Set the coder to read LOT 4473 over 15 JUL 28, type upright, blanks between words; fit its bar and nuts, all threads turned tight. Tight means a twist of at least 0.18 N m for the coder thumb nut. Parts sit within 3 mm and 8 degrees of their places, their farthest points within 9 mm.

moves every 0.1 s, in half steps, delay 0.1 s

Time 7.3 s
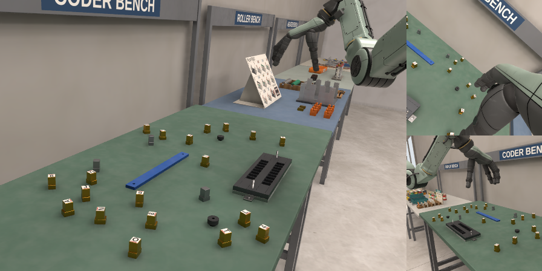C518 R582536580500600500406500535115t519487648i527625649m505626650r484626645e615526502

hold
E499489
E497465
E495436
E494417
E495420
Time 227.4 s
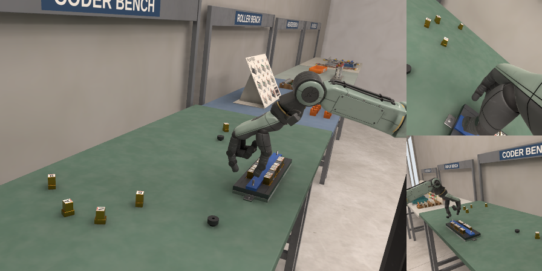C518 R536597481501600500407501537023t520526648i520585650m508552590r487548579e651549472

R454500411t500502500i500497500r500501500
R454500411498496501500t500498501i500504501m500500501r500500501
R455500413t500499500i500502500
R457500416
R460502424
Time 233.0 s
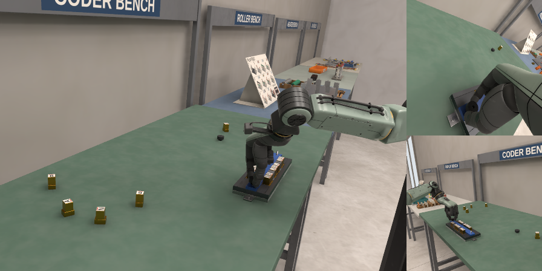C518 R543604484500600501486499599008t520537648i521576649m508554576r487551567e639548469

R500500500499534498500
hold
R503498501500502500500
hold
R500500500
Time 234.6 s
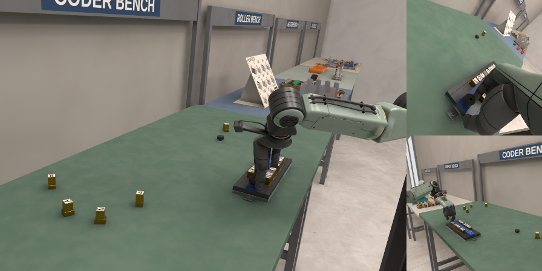C518 R547603479500600500507500600022t520529648i519588650m508552584r487550573e633547467

R491500465i500498500m499500505r500499506
R476502469i500497499m500500503r500499504
R464500483m500501502r500499503
R451500498i501492499
R450502515m500501501
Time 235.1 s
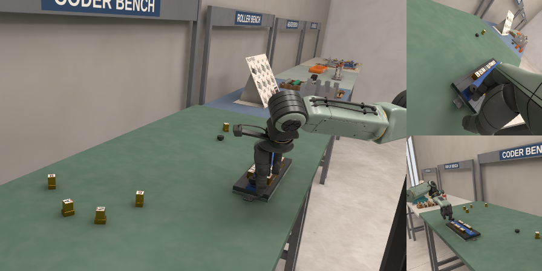C518 R544603472500600501508499600020t520528649i520582649m508552588r487549579e629546465

R468504531m500500501
R491502539i499505502
R512500538
R527498527
R536500517i499504500
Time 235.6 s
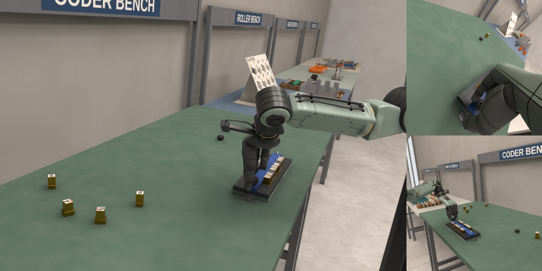C518 R539603480500600500507500600020t520528649i521583650m508552589r487548580e625545466

R540502502
R536500487t500499500
R525500472i499498500
R511502465i499497500
R491500465
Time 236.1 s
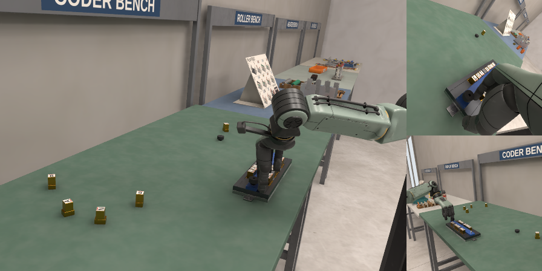C518 R548603478500600500507500600023t520528649i519587650m508552589r487548580e633547467

R475500472i500496499
R462500484i500495499
R454500499i500496499
R460502518
R472502532i499503501
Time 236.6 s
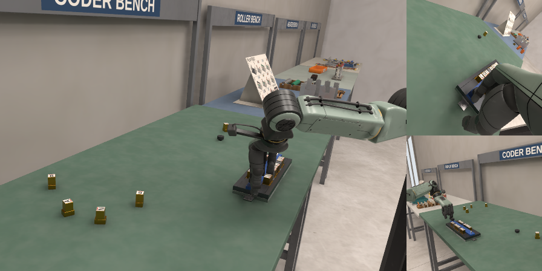C518 R541603473500600501507499600019t520527649i520580649m508552589r487548580e626545464

R491502539i499505501
R511500539i499506501
R526500530i499505501
R537500519i498507501
R543502503
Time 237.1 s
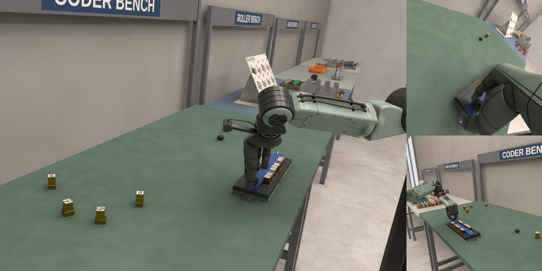C518 R541604481500600500507500600023t520527649i520586651m508552589r487548580e627545467

R537500486i498500499
R523500472i499498499
R509502466i500497500
R490502467i500497500
R475500472
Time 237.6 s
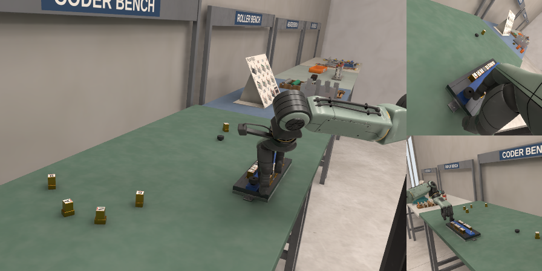C518 R548604476500600501507499600024t520527649i519589651m508552590r487548580e633547467

R462498484i501494499
R454498499
R458502518
R471504533
R491502539i499505501
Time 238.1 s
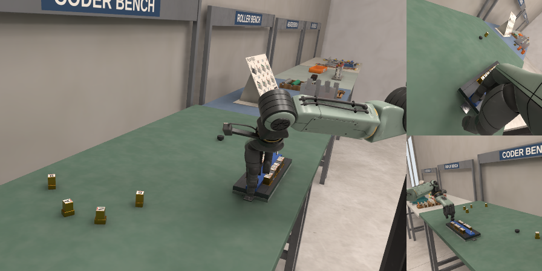C518 R539604474500600501507499600020t520527649i520580649m508552589r487548580e625545464

R511500539i499506501
R525498528
R536500517i498506501
R540502502
R536500487
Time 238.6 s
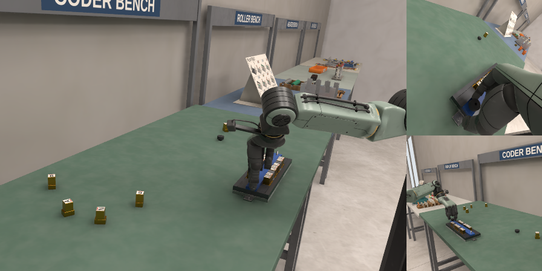C518 R544604481500600500507500600024t520527649i519588651m508552590r487548580e631547467

R523500472i500498500
R509502466i500497499
R492502466i500496499
R476500471
R464498483i501494499
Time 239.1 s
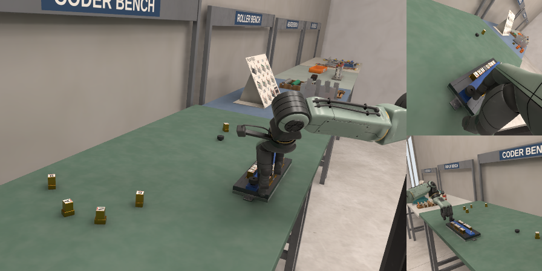C518 R547604474501600501507499600024t520527649i519588650m508552590r487548580e632547466

R451498498
R455502517
R471504533i499503501
R493502538i499504501
R510498537i499505501
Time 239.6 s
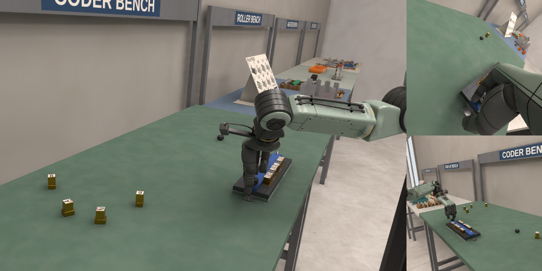C518 R538604476501600500507500600020t520527649i520580649m508552589r487548580e624545465

R526498530
R536500522i498507501
R528502518
R512500517i498501500
Ri500499500
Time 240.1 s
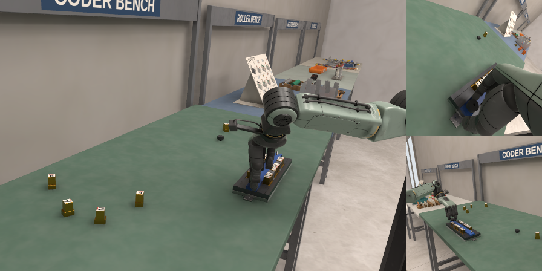C518 R543604483500600500507500600023t520527649i519587650m508552589r487548580e630546468

Ri500498500
hold
hold
R501500493
R503500486
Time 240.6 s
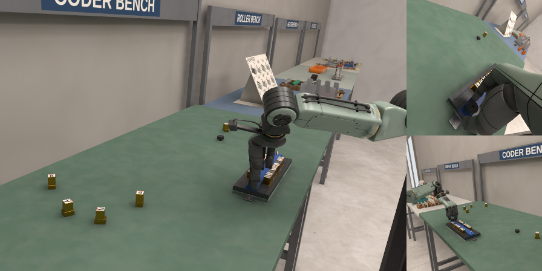C518 R543604484500600500507500600022t520527649i519586650m508552589r487548580e630546468

R514500483
R524500481
R521500473i500498499
R511502465i501496499
R493500464i501496499
